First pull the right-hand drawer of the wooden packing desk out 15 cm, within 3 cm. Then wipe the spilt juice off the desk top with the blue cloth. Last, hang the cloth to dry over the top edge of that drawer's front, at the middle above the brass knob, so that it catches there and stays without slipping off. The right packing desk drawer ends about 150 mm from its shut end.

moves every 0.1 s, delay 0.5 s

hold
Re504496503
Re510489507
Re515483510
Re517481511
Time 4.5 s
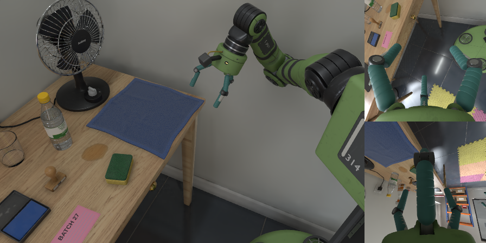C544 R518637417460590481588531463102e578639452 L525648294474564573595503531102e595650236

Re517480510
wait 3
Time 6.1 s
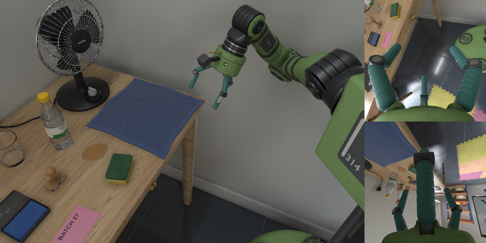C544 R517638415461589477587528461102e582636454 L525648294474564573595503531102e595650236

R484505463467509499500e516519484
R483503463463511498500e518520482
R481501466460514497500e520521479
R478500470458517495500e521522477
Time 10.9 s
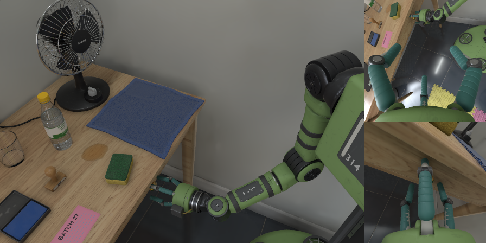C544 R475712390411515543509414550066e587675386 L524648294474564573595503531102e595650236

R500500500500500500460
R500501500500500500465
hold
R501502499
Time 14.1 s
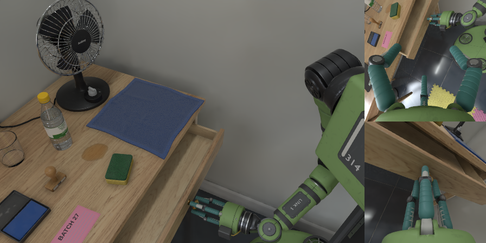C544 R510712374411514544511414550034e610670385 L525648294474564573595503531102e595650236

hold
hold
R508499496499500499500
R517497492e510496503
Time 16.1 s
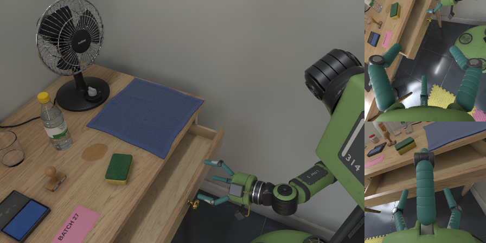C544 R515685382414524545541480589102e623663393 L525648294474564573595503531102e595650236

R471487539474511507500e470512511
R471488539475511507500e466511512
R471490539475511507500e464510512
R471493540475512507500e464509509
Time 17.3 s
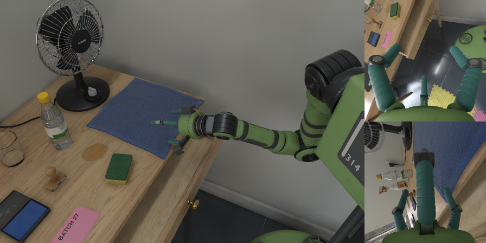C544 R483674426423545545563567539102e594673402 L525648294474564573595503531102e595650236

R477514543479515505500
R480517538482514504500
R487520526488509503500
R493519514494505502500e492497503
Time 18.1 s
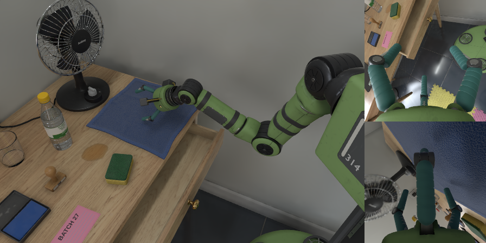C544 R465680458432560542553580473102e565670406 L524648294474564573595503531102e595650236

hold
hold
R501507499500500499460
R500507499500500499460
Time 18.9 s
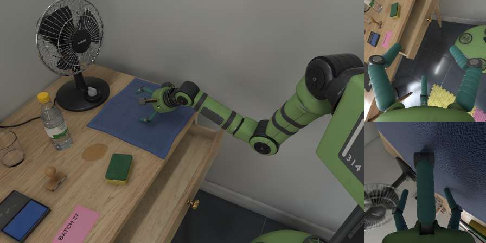C544 R464685461432559542551580469102e563670407 L525648294474564573595503531102e595650236

R500500500500500500475
hold
hold
hold
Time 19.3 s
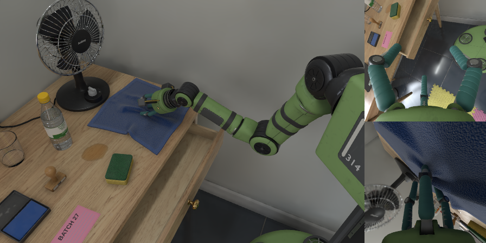C544 R464686460432560542551580469036e564670407 L525648294474564573595503531102e595650236

R498490502501498500500
R495479506501495500500
R491460511500492499500
R489448515499489499500
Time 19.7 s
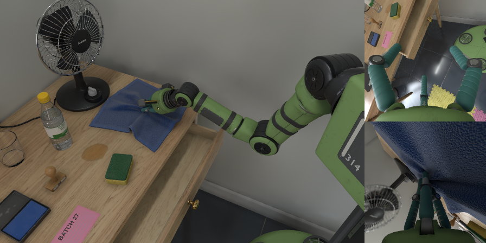C544 R464687461432560542552580469009e564670407 L525648294474564573595503531102e595650236

R487439516500487499500e482476542
R487438516500486500500e481471543
R487438516500486500500
R487440515499486500500
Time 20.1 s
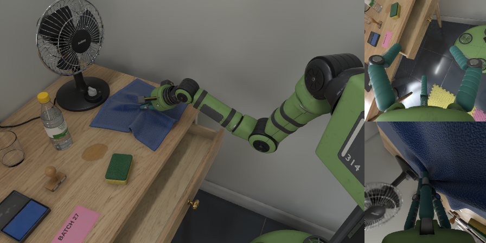C544 R463682462431560540553580471009e563669408 L525648294474564573595503531102e595650236

R485452506500483499500
R483470494500481499500
R484502478500482500500
R487530468500485500500 L500500500
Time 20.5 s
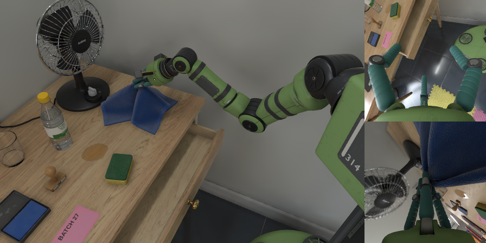C544 R459661467426561528557579479009e557661422 L525648294474564573595503531102e595650236

R490549461500488500500
R491553460500489500500
R491553460500488500500
R491552459500488500500
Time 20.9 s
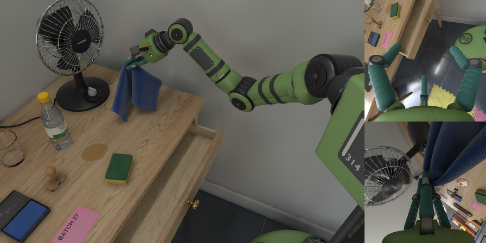C544 R453645469422562512561579492008e549649434 L525648294474564573595503531102e595650236

R490548456500487499500
R490544452500486499500
R489535450500485499500
R489528450500485499500
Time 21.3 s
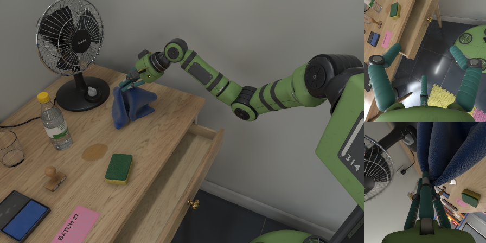C544 R449661455422562500562578501008e551654428 L525648294474564573595503531102e595650236

R490517455500487500500
R492511462500489500500
R496506475499493499500
hold
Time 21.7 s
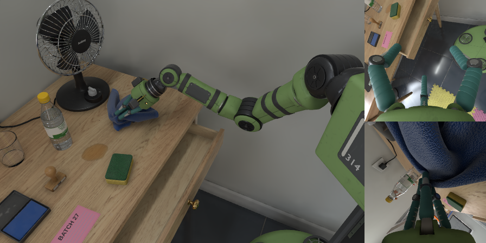C544 R445679439423563487562578512008e552660422 L525648294474564573595503531102e595650236

hold
hold
R500504500
hold
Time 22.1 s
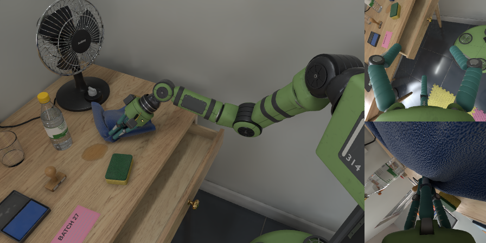C544 R442684423425562476559578521008e550661417 L525648294474564573595503531102e595650236

hold
hold
hold
hold
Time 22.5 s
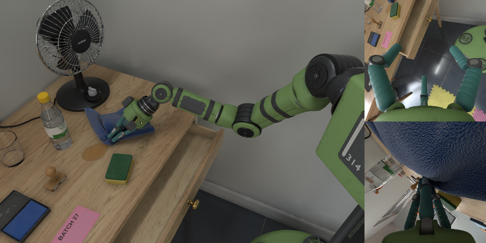C544 R442684422426562475559578521008e550661416 L525648294474564573595503531102e595650236

hold
hold
hold
hold
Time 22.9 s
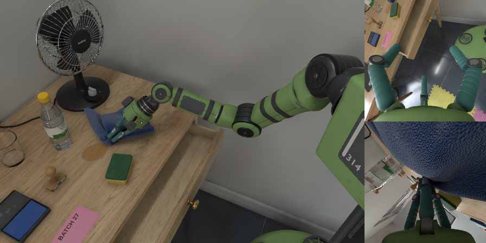C544 R442684422426562475559578521008e550661416 L525648294474564573595503531102e595650236

hold
hold
hold
hold
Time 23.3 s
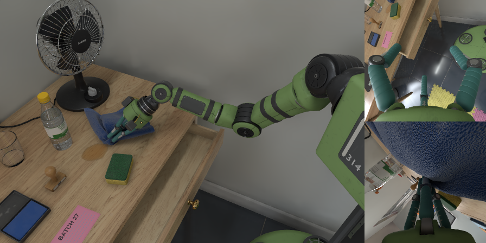C544 R442684422426562475559578521008e550661416 L525648294474564573595503531102e595650236

hold
hold
hold
hold
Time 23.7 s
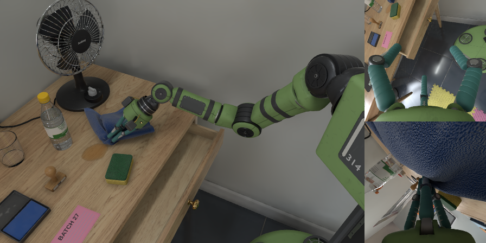C544 R442684422426562475559578521008e550661416 L525648294474564573595503531102e595650236

hold
hold
hold
hold
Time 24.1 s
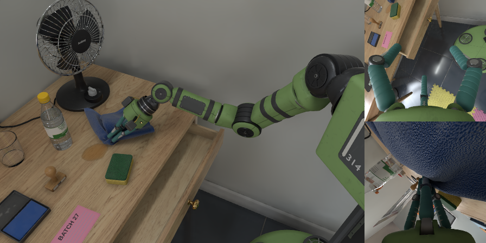C544 R442684422426562475559578521008e550661416 L525648294474564573595503531102e595650236

hold
hold
hold
hold
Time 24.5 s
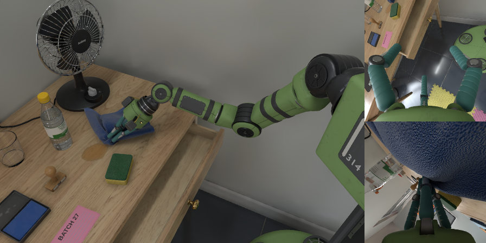C544 R442684422426562475559578521008e550661416 L525648294474564573595503531102e595650236

hold
hold
hold
hold
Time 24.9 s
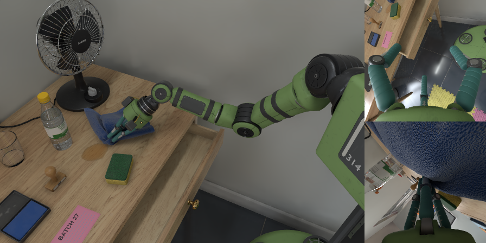C544 R442684422426562475559578521008e550661416 L525648294474564573595503531102e595650236

hold
hold
hold
hold
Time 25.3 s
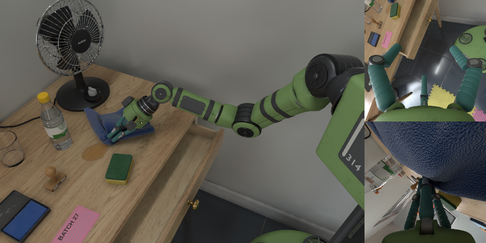C544 R442684422426562475559578521008e550661416 L525648294474564573595503531102e595650236

hold
hold
R499504494
R497504487
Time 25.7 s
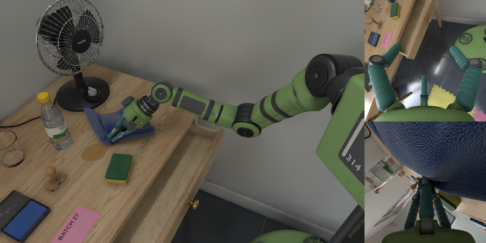C544 R442684422426562475559578521008e550661416 L525648294474564573595503531102e595650236

R495504477
R492504471
R489504469
R486504469
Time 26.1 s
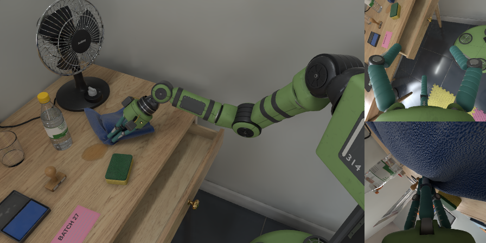C544 R441684421426562475559578521008e550661416 L525648294474564573595503531102e595650236

R482504472
R477504475
R472503481
R470504487
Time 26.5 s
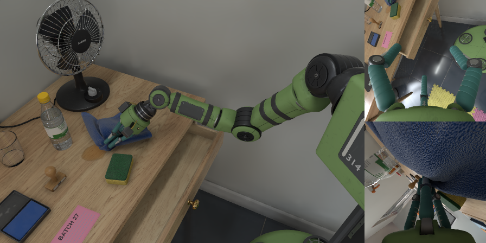C544 R439684414426562475559578521008e549662413 L525648294474564573595503531102e595650236

R471503498
R475503512
R485503524
R497503531
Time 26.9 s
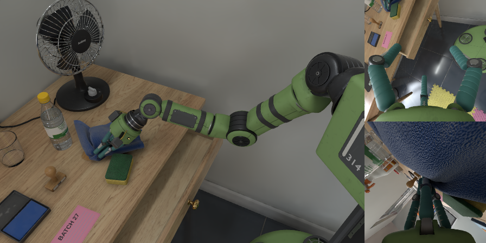C544 R433684404426563475559578521008e543661407 L525648294474564573595503531102e595650236

R511503529
R522503523
R526503507
R523504492
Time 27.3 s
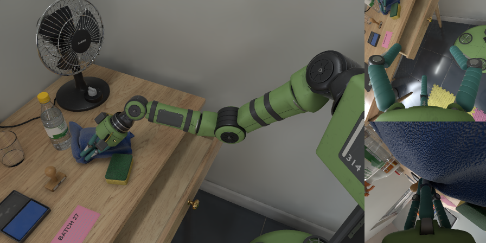C544 R423684403427563474559578521008e534654405 L525648294474564573595503531102e595650236

R509504480
R494503477
R488494487500501499500
R491484502500504500500
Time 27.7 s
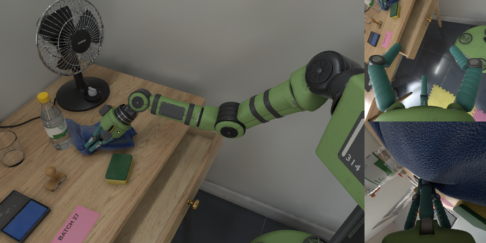C544 R426684412426562474559578521008e535654409 L525648294474564573595503531102e595650236

R502473520501507501500
R511465532501509501500
R517461537502509501500
R519459539502510501500
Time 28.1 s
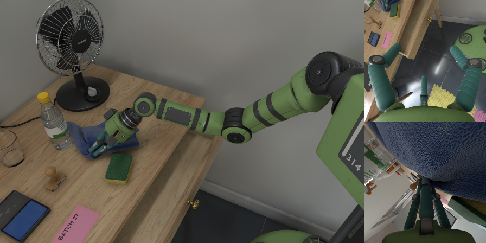C544 R429684406426563475559578521008e539658408 L525648294474564573595503531102e595650236

R517460536502509501500
R516463533502509501500
R513469528501508501500
R511477522501506500500
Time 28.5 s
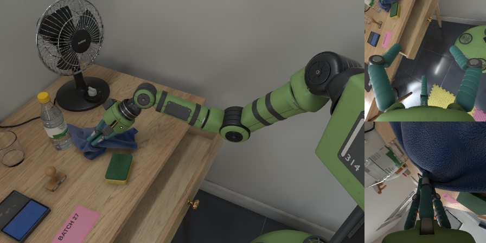C544 R430674412424562482560578517008e539657409 L525648294474564573595503531102e595650236

R507486514501504500500
R503494506
hold
hold
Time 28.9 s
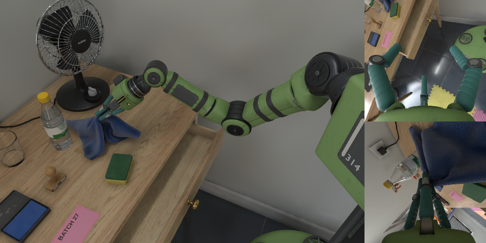C544 R436660425422562492561579512008e541657414 L525648294474564573595503531102e595650236

hold
hold
hold
hold
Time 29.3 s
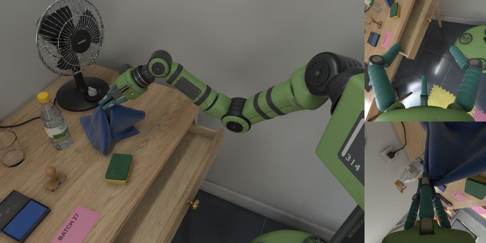C544 R439655430421562496561579510008e542656417 L525648294474564573595503531102e595650236

hold
hold
hold
R501508499500499500500
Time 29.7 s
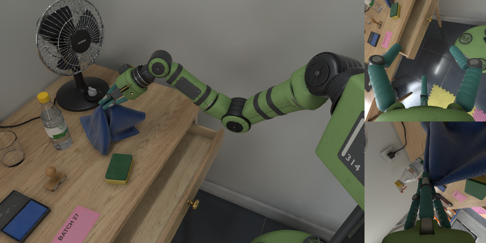C544 R438655430421561496561579510008e542656417 L525648294474564573595503531102e595650236

R502518497499497500500
R504532494498495499500
R505541491497493499500
R505546486497492498500
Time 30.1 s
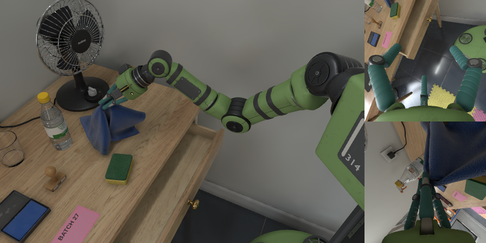C544 R438655430421561496561579510008e542656417 L525648294474564573595503531102e595650236

R503545482497491499500
R500540478498490499500
R497533475499490499500
R495525475499491499500
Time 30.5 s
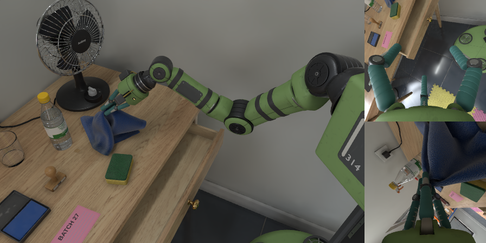C544 R439663429422562491561579512008e544657416 L525648294474564573595503531102e595650236

R495518478499493500500
R497512485500495500500
hold
hold
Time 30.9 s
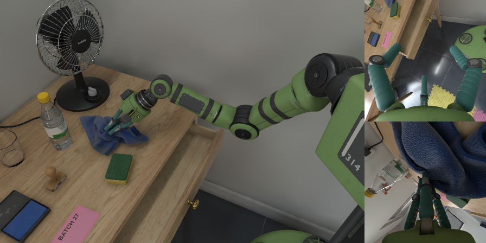C544 R440678422424562480560578516008e548661414 L525648294474564573595503531102e595650236

hold
R499506498
R494505496
R487504493
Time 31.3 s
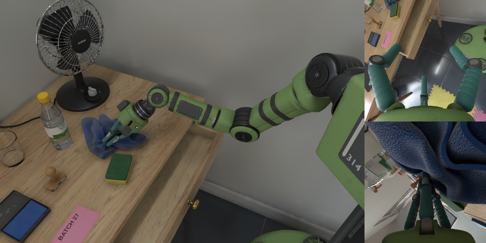C544 R439683415425561475558579521008e547661412 L525648294474564573595503531102e595650236

R478503490
R472503489
R469504489
R468504491
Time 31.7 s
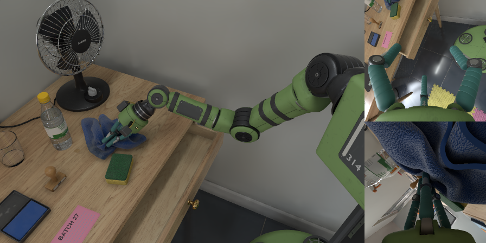C544 R438683415425561475558579521008e547661412 L525648294474564573595503531102e595650236

R468503495
R470503500
R481503510
R495502518500500499500
